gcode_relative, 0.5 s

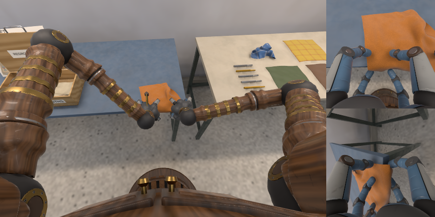R 591 -146 -4, 67 -1 -74, -52 71 -47, 63, tips 0 -41 175, 41 1 175, 1 41 175, -36 0 173. L 583 51 1, 66 -1 -75, 52 -71 47, 73, tips 0 48 178, 50 0 178, 0 -45 178, -46 0 178. Base. Camera 105 -6 793, 51 -3 -86, -7 -100 0

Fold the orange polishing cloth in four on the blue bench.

T1 G91 G1 X-9.0 Y-4.8 Z7.2 A0.0 B0.0 C0.0 S57.3
T1 M100 (thumb) 0.0 -1.8 3.6
T1 M100 (index) 6.7 0.2 5.3
T1 M100 (middle) 0.2 6.6 5.1
T1 M100 (ring) -6.7 -0.4 5.1
T2 G91 G1 X-1.7 Y2.1 Z4.2 A0.0 B0.0 C0.0 S61.9
T2 M100 (thumb) 0.0 -6.3 0.3
T2 M100 (index) -5.0 0.0 0.5
T2 M100 (middle) 0.0 2.7 0.6
T2 M100 (ring) 2.8 0.0 0.3
